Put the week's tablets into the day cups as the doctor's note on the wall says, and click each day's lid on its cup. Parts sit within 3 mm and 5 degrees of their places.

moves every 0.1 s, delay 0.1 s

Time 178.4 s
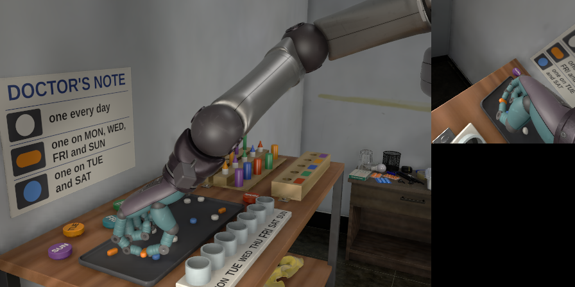C514 R475587400500600500401500511000t518535605i519556607m507544566r490540559l479540554e548507472

R549491483500487500500e511496513
R541497485500489499500m500500499r500501499e509500509
R528503490e506502505
R518507494500496499500
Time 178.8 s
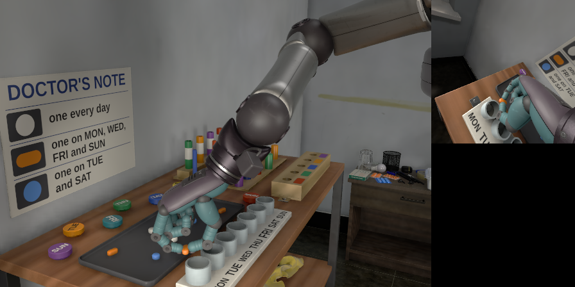C514 R490584394500600500400500496000t518535605i519556607m507544565r490542558l478541552e551506476

R509507497
hold
hold
hold
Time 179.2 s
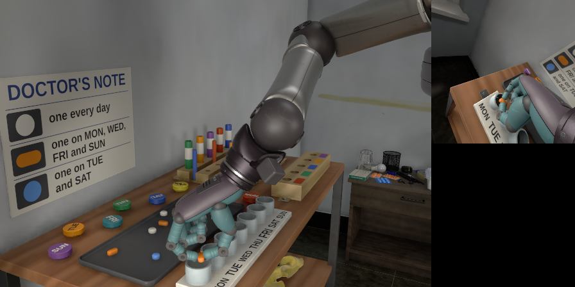C514 R493586393500600500400500494000t518535605i519556607m507544565r490542558l478541552e551507476

hold
R501500501t500502500i500498499
R500501501t500499500i500499500
Rt500498500i500502500
Rt500496500i499505500
